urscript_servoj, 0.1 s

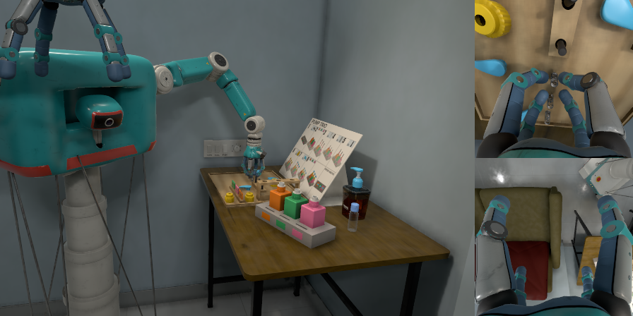R joints 110 63 -82 71 -68 106 123, 513 -319 1216, 0 0 -100, 0 100 0, 126, tips 0 -73 123, 72 0 123, 0 72 123, -72 0 123. L joints 11 104 -61 98 -78 38 -83, 232 633 792, 0 0 -100, 18 -98 0, 24, tips 0 17 123, 18 0 123, 0 -20 123, -19 0 123. Torso joints 459. Base. Camera 895 -562 1222, -51 82 -26, 84 53 3
servoj([1.9197, 1.1061, -1.4257, 1.2388, -1.1925, 1.8529, 2.1475]) # right
rq_move(0) # right
set_thumb([0.000, -0.073, 0.123]) # right
set_index([0.072, 0.000, 0.123]) # right
set_middle([0.000, 0.072, 0.123]) # right
set_ring([-0.072, 0.000, 0.123]) # right
servoj([0.1871, 1.8116, -1.0645, 1.7056, -1.3563, 0.6637, -1.4570]) # left
rq_move(207) # left
set_thumb([0.000, 0.017, 0.123]) # left
set_index([0.018, 0.000, 0.123]) # left
set_middle([0.000, -0.020, 0.123]) # left
set_ring([-0.019, 0.000, 0.123]) # left
set_torso([0.459])
set_base([0.000, 0.000, 0.0000])

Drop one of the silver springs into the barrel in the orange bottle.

servoj([0.1847, 1.7875, -1.0679, 1.6894, -1.3751, 0.6579, -1.4493]) # left
rq_move(225) # left
set_thumb([0.000, 0.012, 0.123]) # left
set_index([0.013, 0.000, 0.123]) # left
set_middle([0.000, -0.015, 0.123]) # left
set_ring([-0.014, 0.000, 0.123]) # left
set_base([0.000, 0.000, 0.0002])
